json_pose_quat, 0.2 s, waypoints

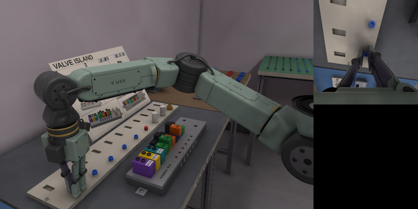R 722 232 32, 0 0 -100, -98 -17 0, 11. Base. Camera 333 535 425, 43 -82 -38, -89 -46 -2
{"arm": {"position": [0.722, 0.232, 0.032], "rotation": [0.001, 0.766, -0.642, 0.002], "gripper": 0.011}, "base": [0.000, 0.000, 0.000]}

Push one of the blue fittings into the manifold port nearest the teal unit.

{"arm": {"gripper": 0.000}}
